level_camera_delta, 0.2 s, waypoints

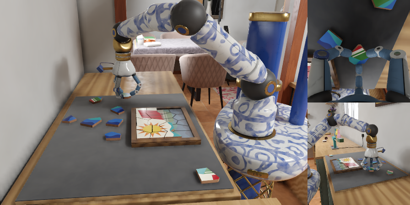R -120 359 974, -1 100 0, 38 0 93, 39, tips 0 -27 133, 24 14 132, -24 15 133. Base. Camera 407, 0 37 93, 100 0 0

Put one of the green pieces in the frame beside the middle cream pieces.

R541498456500514499485t500507497i493496497m508494496 B500500500
